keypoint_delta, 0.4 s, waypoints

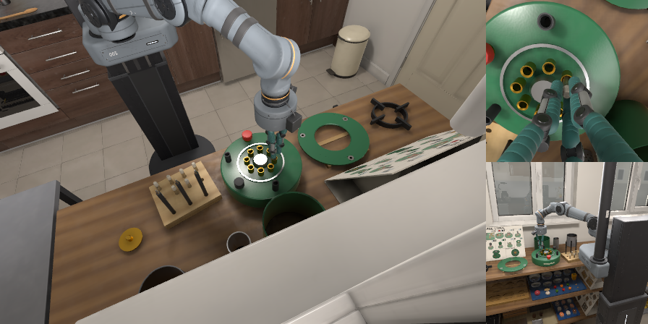R 44 565 432, 1 100 0, 98 -1 19, 11. Base. Camera 687, -7 82 57, 100 9 0

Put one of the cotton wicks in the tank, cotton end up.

R500501500485500497515500503 B500500500
